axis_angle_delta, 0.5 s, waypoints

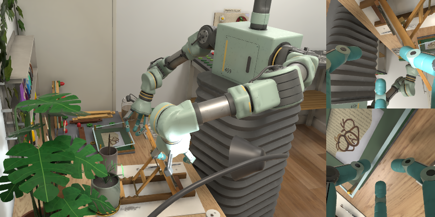R 374 -296 56, 34 -2 -94, -90 29 -33, 34, tips 0 -25 146, 22 13 147, -22 12 146. L 506 156 235, -49 -45 -75, 87 -35 -36, 61, tips 0 39 147, 33 -19 146, -33 -19 146. Base. Camera 1058 807 763, -55 -72 -42, -81 58 6

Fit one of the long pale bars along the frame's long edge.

right position: 0.0 0.1 -2.7; rotation: 0.28 0.96 -0.02 4.1; gripper: 3.4; index: 0.0 0.0 0.0; middle: 0.0 0.0 0.0
left position: 0.0 0.0 0.0; gripper: 6.1; thumb: 0.0 0.0 0.0; index: 0.0 0.0 0.0; middle: 0.0 -0.1 0.0
base: 0.0 0.0 0.0
